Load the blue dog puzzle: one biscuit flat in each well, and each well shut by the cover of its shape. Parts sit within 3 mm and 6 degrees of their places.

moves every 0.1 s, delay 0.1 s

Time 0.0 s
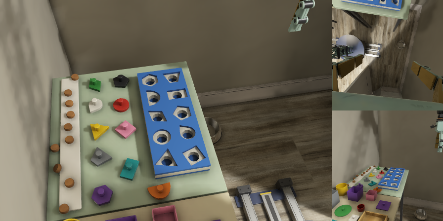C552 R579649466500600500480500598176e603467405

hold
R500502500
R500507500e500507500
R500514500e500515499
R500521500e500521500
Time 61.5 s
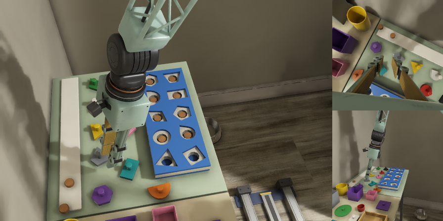C552 R452694363476596486453501588034e532514352

R472502488503508495500
R471502487503509495500
R469503486503510494500
R468504485503510493500
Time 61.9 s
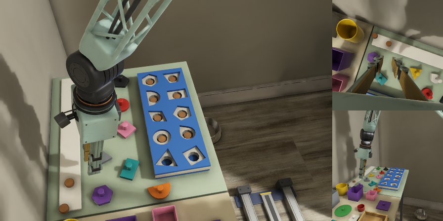C552 R440695357484598493465501594034e524519344

R466506485503510493500
R465508486503510493500
R472510488502508495500
R484511493501505498500
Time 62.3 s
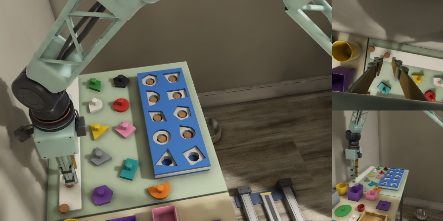C552 R427699351495600498478501597034e512530337

R495507498501502500500
R499504499500501501500
hold
hold
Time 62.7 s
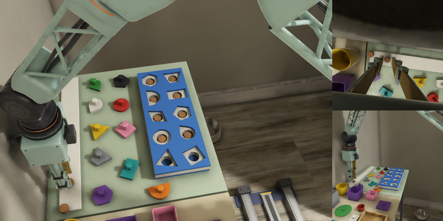C552 R425701350495600499480500598034e511532336

hold
R500505500
R500509500
R500511500
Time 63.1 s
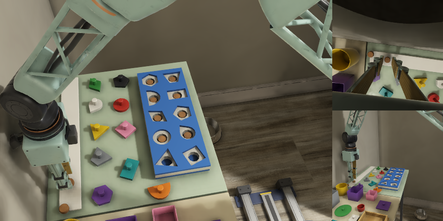C552 R425702350495600499480500598034e510533336

R501507500
R500504500
R500502500
hold
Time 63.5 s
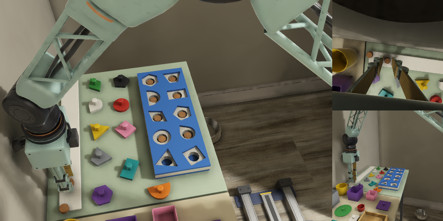C552 R425705350495600499480500598034e509534337

R500500500500500500488
hold
hold
hold
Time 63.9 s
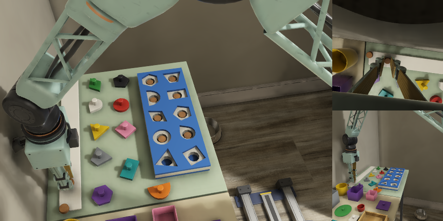C552 R425705350495600499480500598023e509534337

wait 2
R504494501
R510488502
R525485505
R540487509
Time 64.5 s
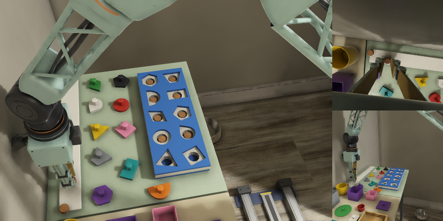C552 R430701351495600499480500598023e513529337

R550489511
R552490512
R553493511
R554493512
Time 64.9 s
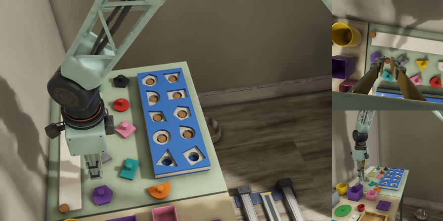C552 R451697357493600499480500598023e525517341

R554494511
R553495512
R553496511
R553496511
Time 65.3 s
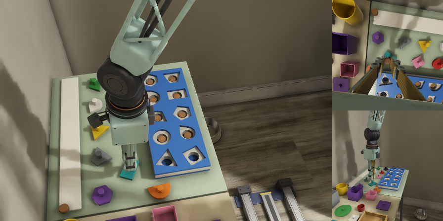C552 R474695362493600499480500598023e536508345

R554497511
R554498512
R553499512
R551501511
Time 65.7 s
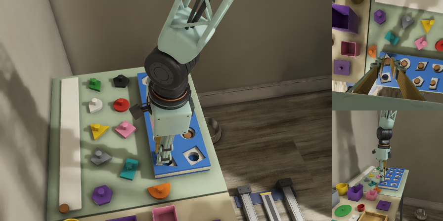C552 R496693367493600499480500598023e546501350

R545503509
R537505507
R523507504
R511508503
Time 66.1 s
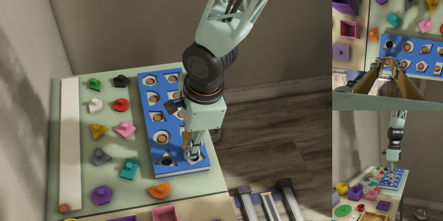C552 R512695371493600499480500598023e552499355

R503507501
hold
hold
hold
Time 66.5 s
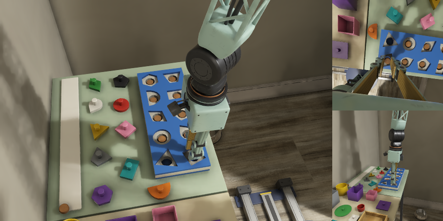C552 R513697371495600499480500598023e550500356

R500504499
R500508499
R500508499
R500504500500500500511
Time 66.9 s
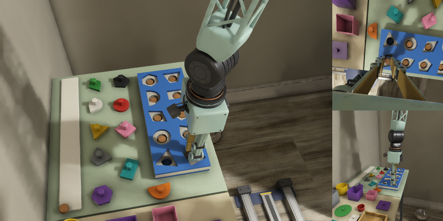C552 R513699371495600499480500598023e548502357

R500501500
hold
hold
hold
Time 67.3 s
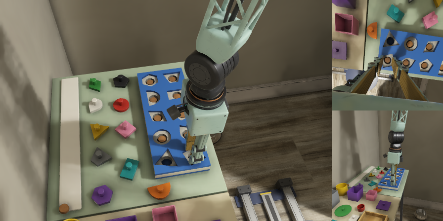C552 R513699371495600499480500598034e548502357

hold
R495494498
R488488495
R473487488500500501500
R459490483
R450494479500500501500
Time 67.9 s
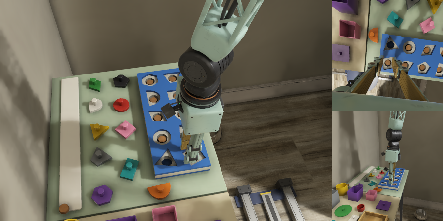C552 R505695367494600499480500598034e547501350

R448495478
R447498477499500502500
R446499477499500503500
R447500477
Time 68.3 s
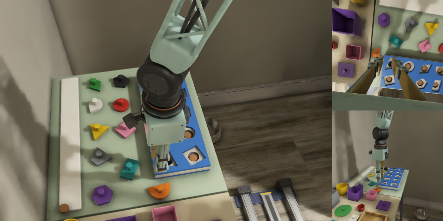C552 R483693358495600499480500598034e539505342

R448501477499500503500
R447502477499500504500
R447503477
R447503477
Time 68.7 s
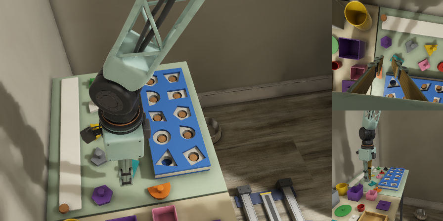C552 R461694348493600499480499598034e529511334

R447505478499499503500
R448506478499499504500
R449507479499500504500
R455508480
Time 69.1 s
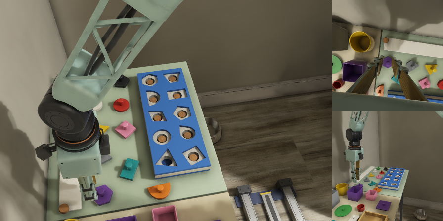C552 R440695338491600499480499598034e519521328

R463509484499500503500
R476510490
R488510496
R497507500499500503500
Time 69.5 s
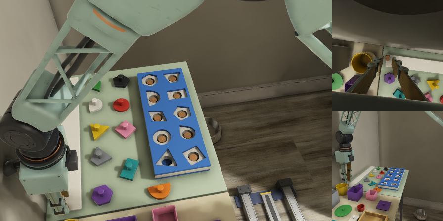C552 R426699332491600498480500598034e513528325

hold
hold
R500500500
R500501500
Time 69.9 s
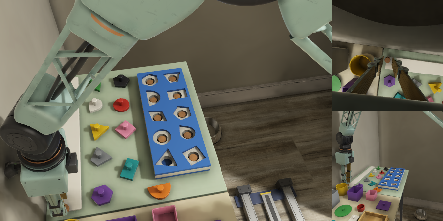C552 R426700332488599498480500598034e513527326

R500505500
R500510500
R500511500
R500508500
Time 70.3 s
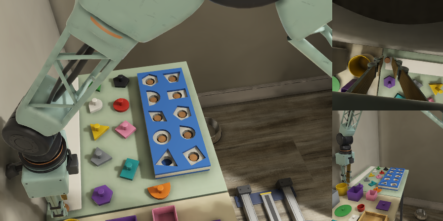C552 R426703332488599498480500598034e511529326

R500504500
R500502500
hold
R500500500500500500488
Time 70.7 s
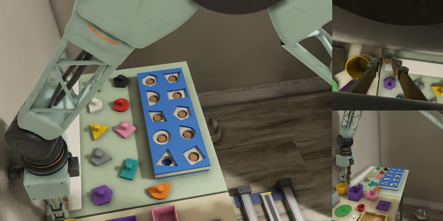C552 R426705332488599498480500598034e511530326

hold
hold
hold
hold
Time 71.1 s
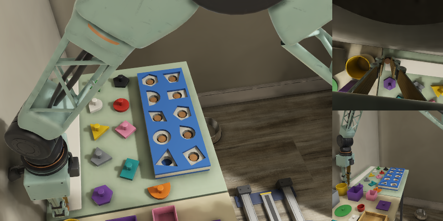C552 R426705332488599498480500598023e511530326

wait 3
R502493501
R507487503
R521482510
R535483518
R544485522
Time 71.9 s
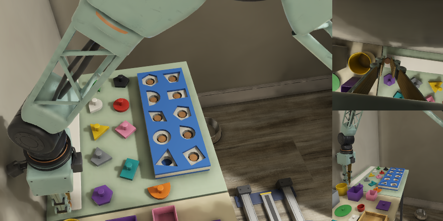C552 R432699335488599498480500598023e517522328

R547489523
R548493524
R549493524
R548495524
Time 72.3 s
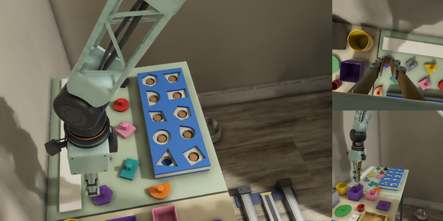C552 R451695345486599497480500598023e529512335

R549496524
R548497524
R548498524
R549500524
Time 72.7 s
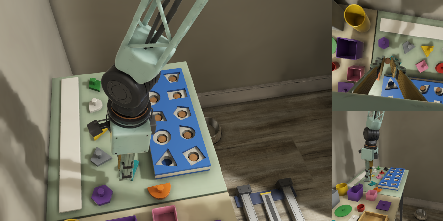C552 R471693356486599497480500598023e539505343

R547502523
R541504520
R533507516
R520509510
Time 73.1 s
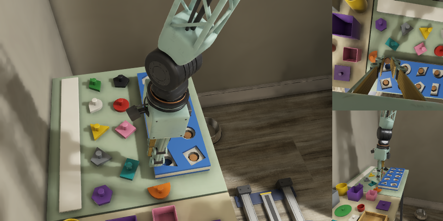C552 R490694365487599497480500598023e545502351

R510509504
R503507501
hold
hold
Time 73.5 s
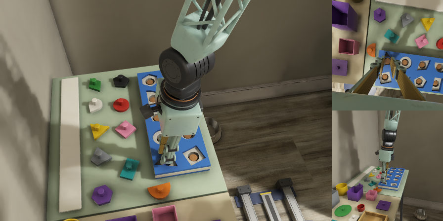C552 R493697367488599497480500598023e544503352

hold
R500504500
R501508499
R501508499
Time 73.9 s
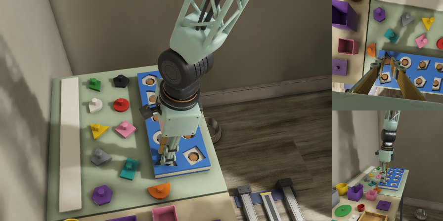C552 R493698367488599498480500598023e543504353

R500504500500500500511
hold
hold
hold
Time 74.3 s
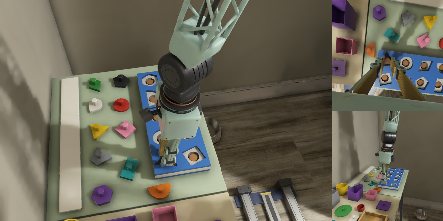C552 R493699367488599498480500598033e542505353

hold
hold
R500495497500505500500
R499491494500510499500
R497491489500514498500
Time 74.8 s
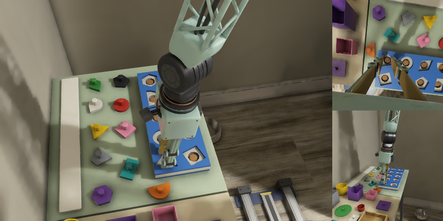C552 R493698367488599498485500599034e543504351

R496495486500517497500
R496496484500519497500
R496495483500520497500
R495497480499522497500
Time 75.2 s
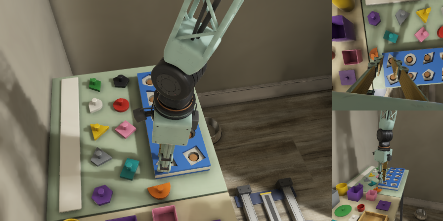C552 R492695360492600501510500600034e543502344

R494499477499526496500
R494501475499527496500
R494504477498527497500
R496507481497523498500
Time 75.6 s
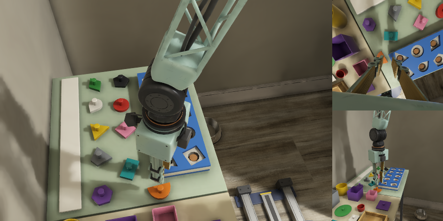C552 R490695351498600502545499589034e539503337

R498509489498515498500
R499508496499508499500
hold
R500501500
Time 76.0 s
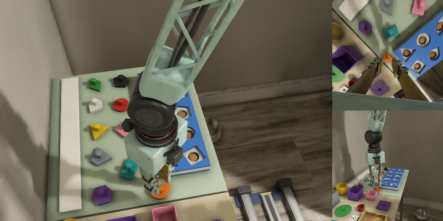C552 R489698347501600501562499578034e536506336

hold
hold
R500507500
R500514500
